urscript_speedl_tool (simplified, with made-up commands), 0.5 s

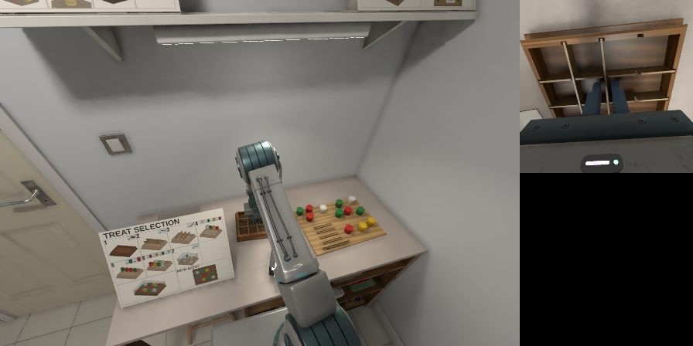R -17 820 605, 0 100 0, 99 0 14, 15. Base. Head -14 40. Camera 855, 0 64 77, 100 0 0

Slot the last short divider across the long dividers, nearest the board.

speedl(in_tool([-0.052, 0.106, -0.069, 0.00, 0.00, 0.36]), a=5)
rq_move(219)
set_base([0.000, 0.000, 0.000])
set_head([0.00, 0.00])
